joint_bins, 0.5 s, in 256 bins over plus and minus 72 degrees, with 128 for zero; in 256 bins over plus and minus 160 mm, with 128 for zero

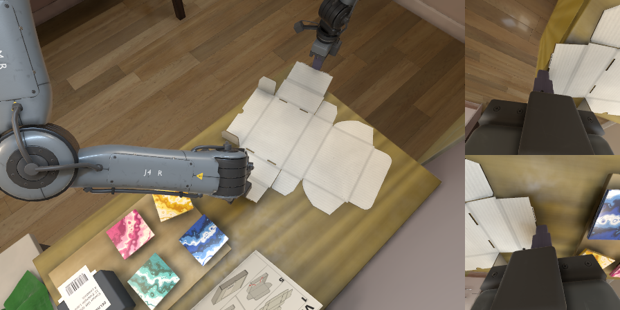R joints 36 43 -73 85 -60 -34 116, 382 -258 48, 0 1 -100, 0 -100 -1, 0. L joints 36 42 -74 84 -60 -33 117, 384 255 49, 0 -1 -100, 0 -100 1, 0. Torso joints 786. Base. Camera 525 -438 814, -25 33 -91, 84 53 -4

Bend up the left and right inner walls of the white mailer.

125 124 126 115 139 131 117 0 125 124 126 115 139 131 117 3 128 128 128 128
